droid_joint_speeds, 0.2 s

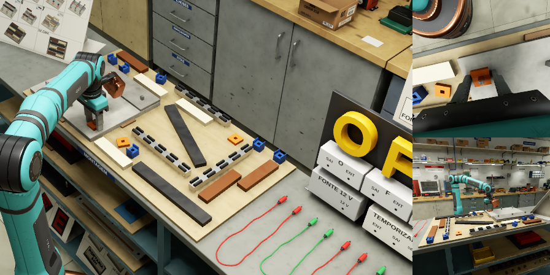R joints -42 -9 114 0 74 37, 434 331 903, 0 0 -100, -8 100 0, 47. Camera -250 -962 2119, 51 55 -66, 77 -64 5

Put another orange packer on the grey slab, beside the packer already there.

[0.05, -0.05, -0.12, 0.00, 0.18, 0.19, 0.58]
